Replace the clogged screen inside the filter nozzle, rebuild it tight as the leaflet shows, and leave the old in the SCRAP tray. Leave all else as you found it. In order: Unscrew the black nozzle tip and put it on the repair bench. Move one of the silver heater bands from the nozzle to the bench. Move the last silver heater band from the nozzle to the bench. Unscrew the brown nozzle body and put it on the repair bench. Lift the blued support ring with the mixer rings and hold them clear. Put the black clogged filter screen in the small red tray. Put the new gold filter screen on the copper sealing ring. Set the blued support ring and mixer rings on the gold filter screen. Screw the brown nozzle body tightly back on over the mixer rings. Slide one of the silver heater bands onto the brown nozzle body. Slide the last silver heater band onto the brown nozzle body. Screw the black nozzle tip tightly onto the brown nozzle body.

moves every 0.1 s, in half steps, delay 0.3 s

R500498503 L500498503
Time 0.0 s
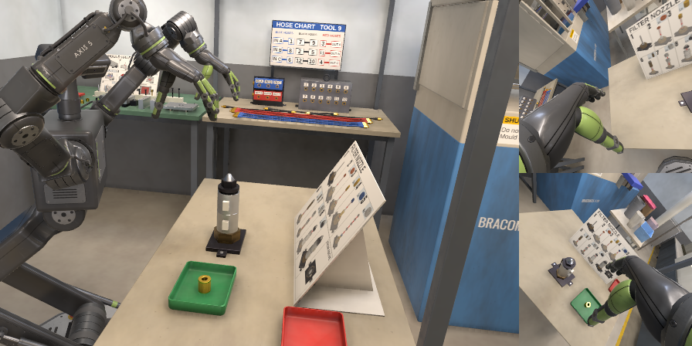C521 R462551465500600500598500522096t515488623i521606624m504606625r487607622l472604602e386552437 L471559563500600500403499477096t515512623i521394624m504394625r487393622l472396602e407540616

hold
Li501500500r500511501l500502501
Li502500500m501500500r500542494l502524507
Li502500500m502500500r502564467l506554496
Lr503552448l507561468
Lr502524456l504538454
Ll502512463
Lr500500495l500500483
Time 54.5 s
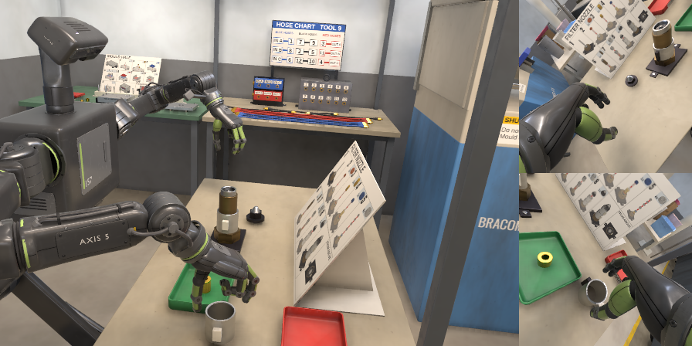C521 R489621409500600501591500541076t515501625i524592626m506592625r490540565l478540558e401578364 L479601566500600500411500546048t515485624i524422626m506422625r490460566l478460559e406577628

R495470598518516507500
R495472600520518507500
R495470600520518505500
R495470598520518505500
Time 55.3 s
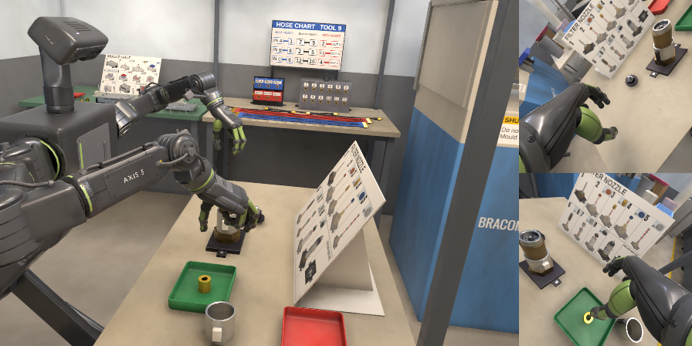C521 R488605450495596529598500518076t515501625i524592626m506592625r490540566l479539559e421570373 L479601567500600500411500546048t515485624i524422626m506422625r490460566l478460559e406577628

R493472598522518501500
R493474596520518501500e557478557
R495480592520518499500e553480557
R494494582518516499500e547490554
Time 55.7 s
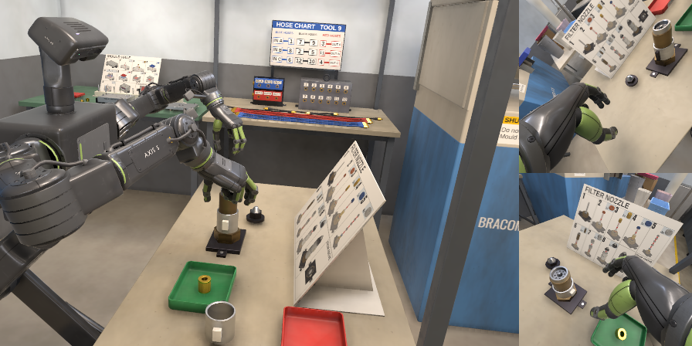C521 R487598472498590543600500505076t515501625i524592626m506592625r490540566l479539559e433566382 L479601567500600500411500546048t515485624i524422626m506422625r490460566l478460559e406577628

R493524558514512499500
R496554534510508499500
R497576512
R498582502
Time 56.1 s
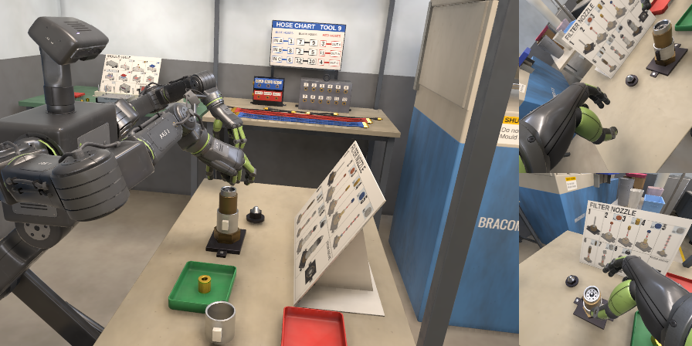C521 R486596492504584555600500493076t515501625i524592626m506592625r490540566l479539559e443564393 L479601567500600500411500546048t515485624i524422626m506422625r490460566l478460559e406577628

R498580498e506544498
R498572500
R498556498
R498538498
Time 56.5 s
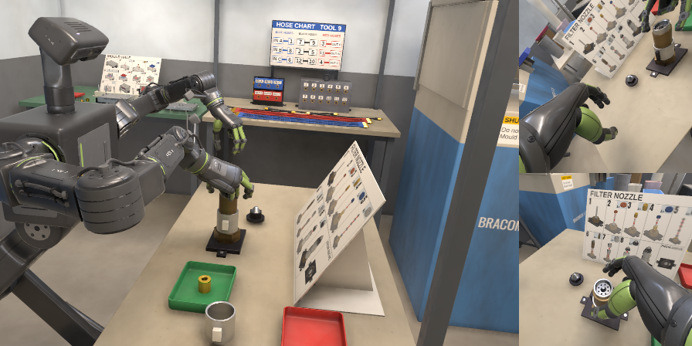C521 R486612495506582557600500490076t515501625i524592626m506592625r490540566l479539559e446574394 L479601566500600500411500546048t515485624i524422626m506422625r490460566l478460559e406577628

R498518496
hold
R498498498
hold
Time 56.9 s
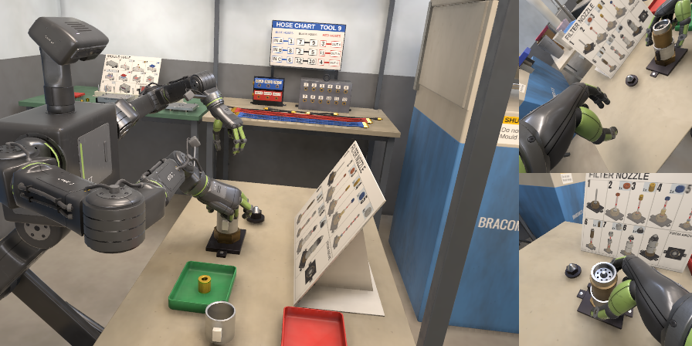C521 R486623495505582557600500490076t515501625i524592626m506592625r490540566l479539559e446580394 L479601567500600500411500546048t515485624i524422626m506422625r490460566l478460559e406577628

hold
hold
R498498496
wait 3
R498496498500502500500t500511500i499490500m500488500 Lt500507500i500493500m500493500
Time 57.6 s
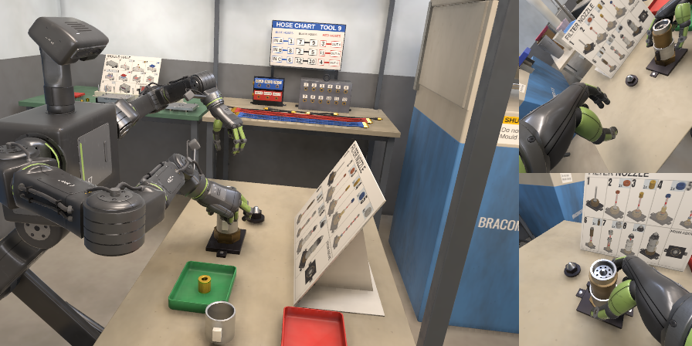C521 R486624495506582557600500490076t515501625i524592626m506592625r490540566l479539559e446580394 L479601567500600500411500546048t515485624i524422626m506422625r490460566l478460559e406577628

hold
R496498498t500510500i500491500m500488500
Rt500509500i500490500m500488500
Rt500504500i500489500m500499500
Rt500499499i500500499m500499499
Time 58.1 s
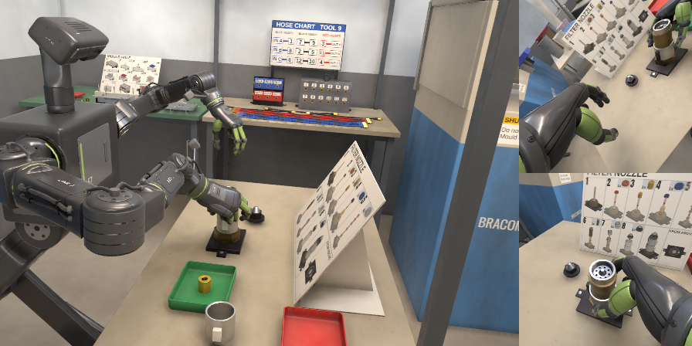C521 R486623495506582557599500489057t515510625i523584626m506581625r490540566l479539559e446580394 L479601567500600500411500546059t515490624i524416626m506416625r490460566l478460559e406577628

R496498498500498500500t500515498i499496499m500493498r500500499l500500499
R496496498t502531494i499489498m499484496r500500497l500500497 L498498496500502500500
R498480498t503541489i498481496m499479493 L499496484500514500500
R498458498t503538489r500500497 L500492468500528500500
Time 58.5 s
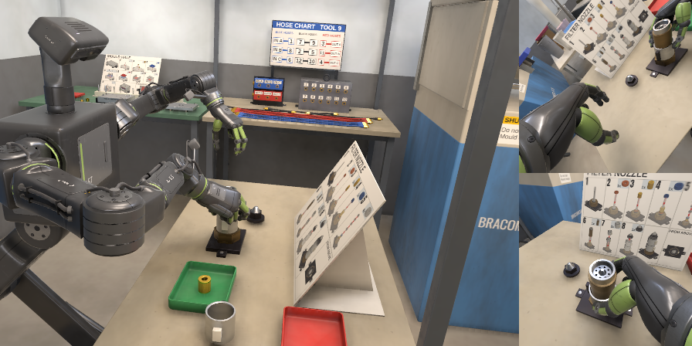C521 R486624495506582557599500489054t516511624i524579626m506580625r490540566l479539559e446580394 L479601567500600500411500546061t515491624i524415626m506415625r490460566l478460559e406577628

R498436498t503541487i498478495m500475492r500500497l501501498e498458500 L501490444500548500500
R498426496l501501498e494448496 L504488426500566500500
R498420496r500500497l501501498 L506488416500576500500
R498422496l500500498 L505486412500580500500e574442462
